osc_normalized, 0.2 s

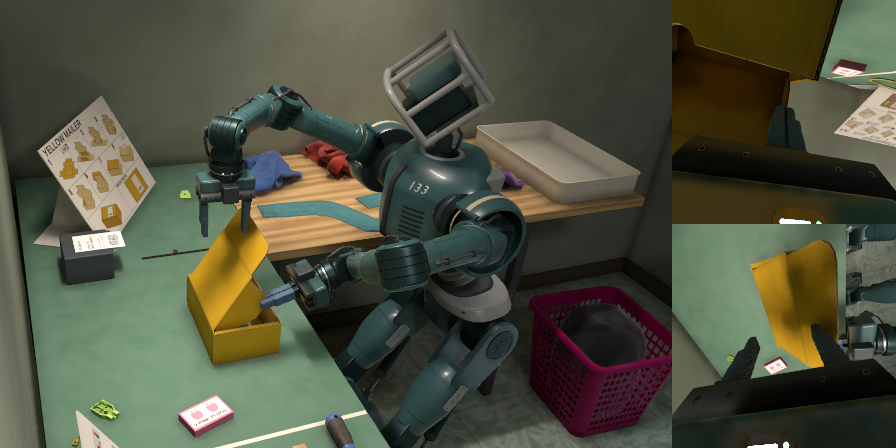R 532 -23 257, 1 0 -100, -100 7 -1, 72. L 479 85 130, 97 -2 -26, 2 100 -3, 2. Base. Camera 961 1213 991, -43 -77 -48, -89 44 9

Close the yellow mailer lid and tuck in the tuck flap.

[-0.040, -0.002, -0.053, 0.000, 0.000, 0.008, -0.32, 0.000, 0.000, 0.000, 0.000, 0.000, 0.000, 1.00, 0.000, 0.000, 0.000]
